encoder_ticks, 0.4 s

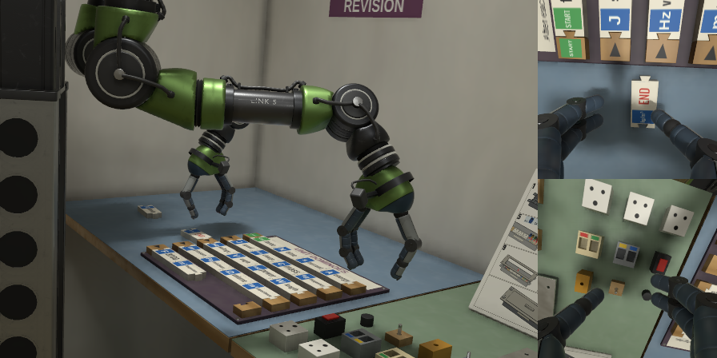R joints 8 -12 102 -28 -60 -133, 429 -312 134, -1 0 -100, -68 73 1, 52, tips 0 -35 146, 12 34 147, -12 34 147. L joints 17 -21 98 3 -112 2, 247 263 65, 9 0 -100, -94 -33 -8, 52, tips 0 35 146, 12 -34 147, -12 -34 146. Torso joints 837. Base. Camera 35 -1212 449, 23 95 -20, 97 -22 7
2134,1917,3203,1733,1360,532,52,0,-35,146,12,34,147,-12,34,147,2239,1805,3165,2079,774,2071,52,0,35,146,12,-34,147,-12,-34,146,837,0,0,2048

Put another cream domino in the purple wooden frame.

2133,1917,3203,1732,1359,532,52,0,-35,146,12,34,147,-12,34,147,2592,1852,3127,1820,811,1698,52,0,35,146,12,-34,147,-12,-34,146,837,0,0,2048
